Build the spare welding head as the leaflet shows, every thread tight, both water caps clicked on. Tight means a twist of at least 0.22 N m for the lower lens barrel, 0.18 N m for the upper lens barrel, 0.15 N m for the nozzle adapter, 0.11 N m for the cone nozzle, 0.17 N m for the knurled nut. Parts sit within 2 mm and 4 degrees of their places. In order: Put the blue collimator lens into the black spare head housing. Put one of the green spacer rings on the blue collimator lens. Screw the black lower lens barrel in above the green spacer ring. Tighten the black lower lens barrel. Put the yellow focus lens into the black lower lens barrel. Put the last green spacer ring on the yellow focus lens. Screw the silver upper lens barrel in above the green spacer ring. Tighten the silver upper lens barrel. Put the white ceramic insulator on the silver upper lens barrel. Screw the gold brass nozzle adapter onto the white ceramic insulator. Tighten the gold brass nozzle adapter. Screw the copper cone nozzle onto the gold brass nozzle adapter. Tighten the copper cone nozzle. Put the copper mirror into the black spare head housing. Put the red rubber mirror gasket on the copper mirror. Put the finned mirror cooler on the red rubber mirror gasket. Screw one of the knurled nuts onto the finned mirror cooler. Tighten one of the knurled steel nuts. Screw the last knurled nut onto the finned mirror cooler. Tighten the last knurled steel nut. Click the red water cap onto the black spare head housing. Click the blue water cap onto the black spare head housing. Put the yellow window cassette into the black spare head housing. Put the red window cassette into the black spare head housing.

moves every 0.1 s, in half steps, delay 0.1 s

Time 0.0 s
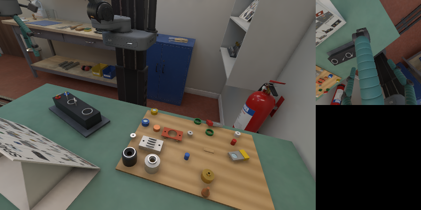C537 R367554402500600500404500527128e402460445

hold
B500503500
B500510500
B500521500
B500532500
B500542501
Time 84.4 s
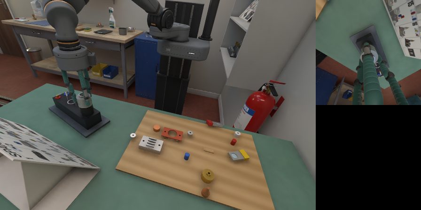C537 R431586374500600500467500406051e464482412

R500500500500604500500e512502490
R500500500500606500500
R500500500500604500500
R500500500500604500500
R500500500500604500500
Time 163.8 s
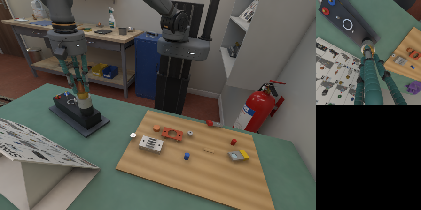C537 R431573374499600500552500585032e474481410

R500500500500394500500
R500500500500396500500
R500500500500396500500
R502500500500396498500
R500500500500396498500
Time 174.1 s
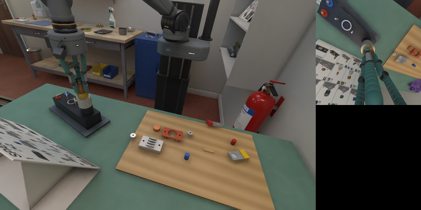C537 R432573374500600500570500571023e475482410

R498498500500604500500
R498498500500604500500
R498498500500606500500
R498498500500604500500
R498498500500606500500
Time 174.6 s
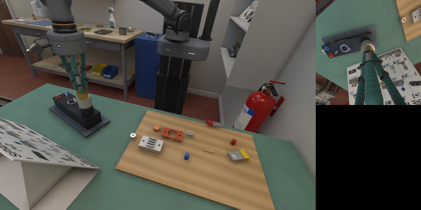C537 R431573374500600500598500481023e476484409

R498498500500598500500
R498498500500562500500
R498498500500522500500
hold
hold
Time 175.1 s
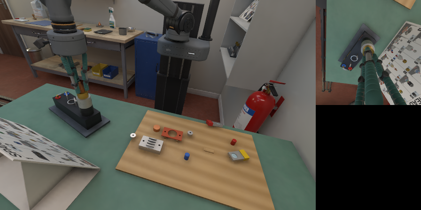C537 R431573374500600500572500431023e477487409

R500498502500500500510
R500498502500492500509
R498498500500454500500
R500502500500414500500
R500502500500396500500
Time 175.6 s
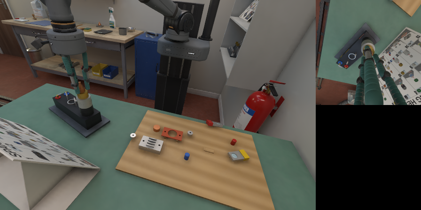C537 R431573374500600500586500449032e476486409

R502500500500392500500e500492502
R502500500500392500500
R502500500500392500500
R500500500500394500500
R498500500500392500500
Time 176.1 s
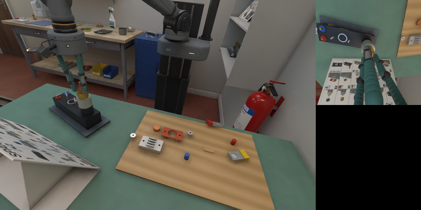C537 R431573374500600500589500546032e476483409

R500500500500392500500
R500500500500392500500
R500498500500394500500
R500500500500394500500
R500500500500392500500
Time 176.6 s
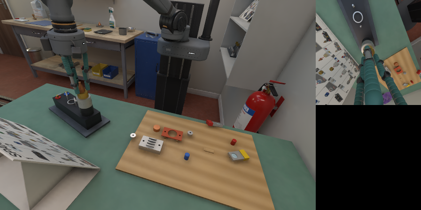C537 R431573374499600500508500600032e474480410

R500500500500392500500
R500500500500394498500
R500500500500392498500
R500500500500392500500
R500500500500392500500
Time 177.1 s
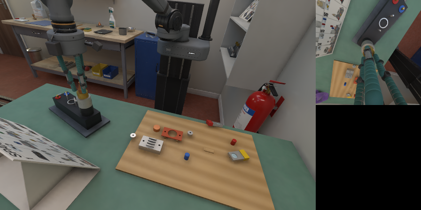C537 R431573374500600500420500560032e472478411

R500498500500392500500
R500500500500392500500
R500500500500394500500
R500500500500392500500
R500500500500392500500
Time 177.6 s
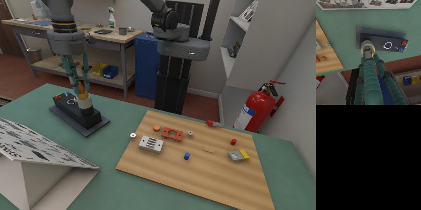C537 R431573374500600500407500464032e470476413

R500500500500392500500
R500500500500394500500
R500500500500400500482
R500500500500436500500
R500500500500484500500
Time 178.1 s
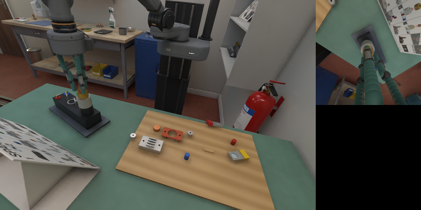C537 R431573374500600500475500403031e467476415

R500500500500540500500
R500500500500584500500
R498500498500604500500
R498500498500604500500
R498500498500604500500
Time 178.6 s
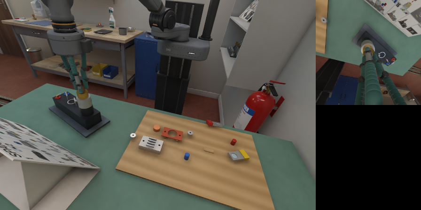C537 R431573374500600500427500432023e468476414

R498500498500604500500
R498500500500604500500e512504492
R498500500498604500500
R498500498500604500500
R498500498500604500500
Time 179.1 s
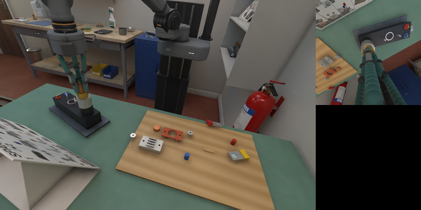C537 R431573374500600500403500522023e470477412

R498500500498606500500
R498498500498606502500
R498498500500604500500
R498498500500606500500
R498498500500606500500
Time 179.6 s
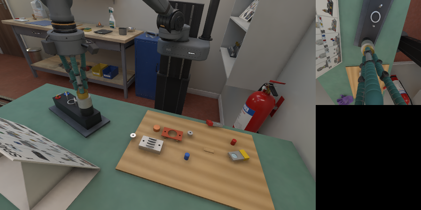C537 R431573374501600500465500594023e472479411

R498498500500604502500
R498498500500604502500
R498498500500604500500
R498498500500606500500
R498498500500604502500
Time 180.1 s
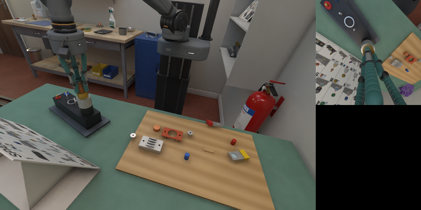C537 R431573374500600500559500581023e474481410

R498498500500604502500
R500498500500606500500
R500498500500610500500e509518496
R502498500498610500500
R498498498500612502500
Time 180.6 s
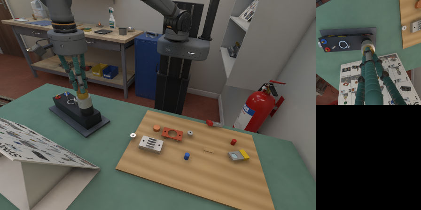C537 R432573374500600500600500500024e476484409

R498500502500606498500
R500500502498570500500
R500498498498530500500
hold
hold
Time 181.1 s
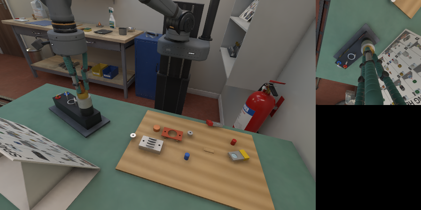C537 R432573374501600500583500444023e477487409

R498498500500516502500
R498498500500528502500
R498498500500522500500
R498498500500510500500
hold
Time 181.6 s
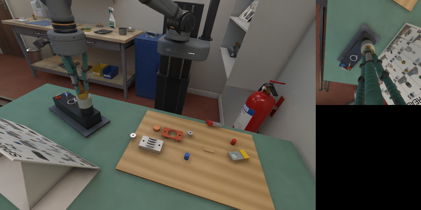C537 R431573374500600500574500433023e477487409

hold
R498498500500500500513
hold
hold
R502502500
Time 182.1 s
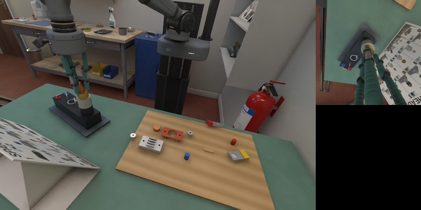C537 R431573374500600500574500433035e477487409

hold
hold
hold
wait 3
R500502500
hold
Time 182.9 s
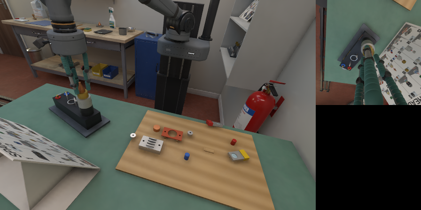C537 R431573374500600500574500433036e477487409

hold
hold
R502478500
R502456500
R502442500
R506440499500500500528
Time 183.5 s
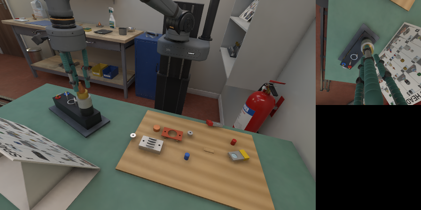C537 R432569374500600500574500433036e477485409

R529456496500492500500
R556480498502484500500
R583504493502476500500
R600522491500468500500
R604534493500466500500
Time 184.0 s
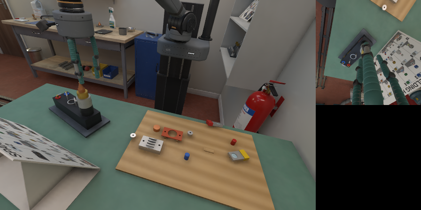C537 R443560373500600500581500441060e487477410

R601540495502466500500
R600546493502464498500
R598550492502464498500
R598556492500466500500
R595558494500466500500
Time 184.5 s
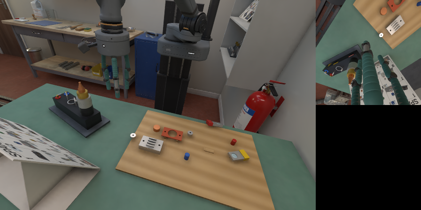C537 R470572371500600500596500471064e507473410

R593560495500464500500
R587564494500466500500
R585570494500466500500
R579572492500466500500e541538480
R571580495500466500500e532542476
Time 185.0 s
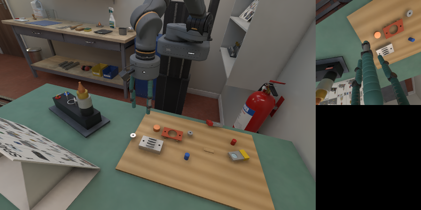C537 R495589370500600500600500503064e520476406

R558580496500468500500e520544472
R535566497500478500500e513542478
R517548497500490500500e505532485
R506524501
hold
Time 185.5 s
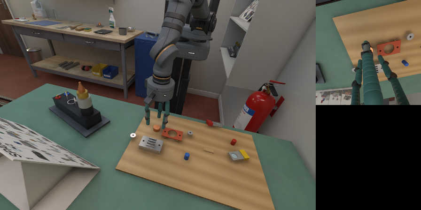C537 R508608369500600501596500526064e525487400

hold
hold
R500500500
R500508498500498500482
R501520496
R501528496
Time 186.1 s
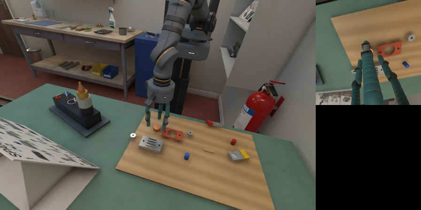C537 R508609369500600500596500527064e525488400

R500526498
R502518500
hold
hold
R500500500500500500479
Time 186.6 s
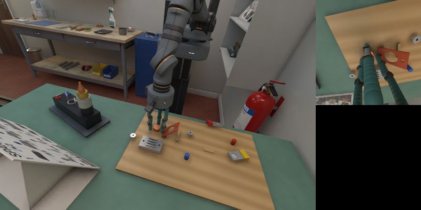C537 R508615368500600500596500527046e524492398

hold
hold
hold
hold
hold
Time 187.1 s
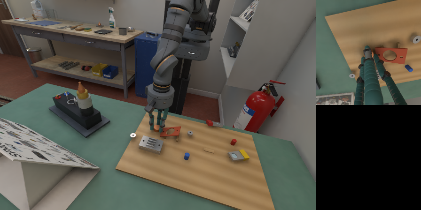C537 R508615368500600500596500527031e524492398

hold
hold
R501480504
R500456510
R491430525500504500500
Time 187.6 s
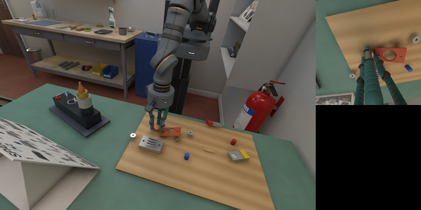C537 R508613369500600500596500527031e525491398

R477414540500508498500
R458410544500510498500
R440416540502510498500
R427426534502510498500
R416434529502510500500
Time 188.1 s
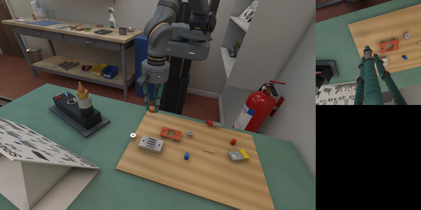C537 R500592378500600499598500521031e523474410

R406440527502510500500
R403448524500510500500
R402456520500510500500
R398462517500510500500
R396468517500510500500
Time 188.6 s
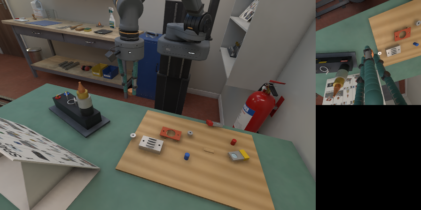C537 R475576384500600500599500512031e511468417

R393472514500510500500
R391480512500510502500
R389486511500510502500
R391494512500510502500
R389502511498510502500
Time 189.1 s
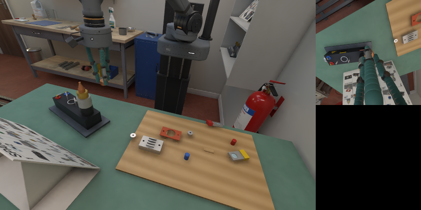C537 R447570388500600501600500502031e491472417

R392514508498510502500
R392526508498510502500e412560502
R401546505498510502500
R413560504498510502500
R436570501500508502500
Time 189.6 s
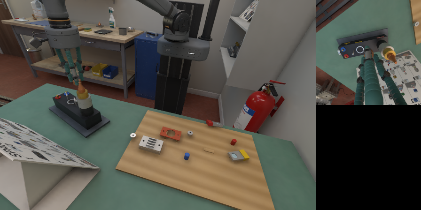C537 R418575390501600501600499493031e467487417

R459574499499508504500
R482560498
R495540497
R500518498
hold
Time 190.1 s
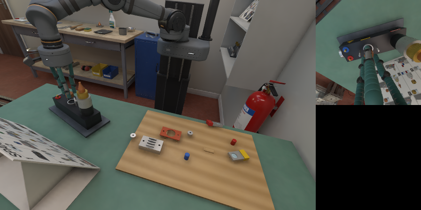C537 R408592390500600501599500487031e457500417

hold
hold
R502510498
R502522498
R500524500
